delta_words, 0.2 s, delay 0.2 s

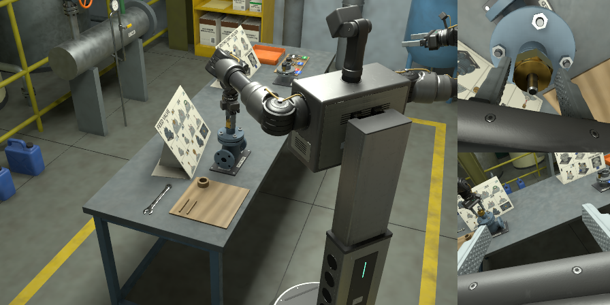R 750 725 1935, -79 29 54, 57 4 82, 110. L 3 1104 1917, 0 100 0, 33 0 -94, 54. Base. Camera 2118, 0 55 83, 100 0 0

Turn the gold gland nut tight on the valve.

R right 0 L left 1 up 14 away 1 tipaway 0 B500500500
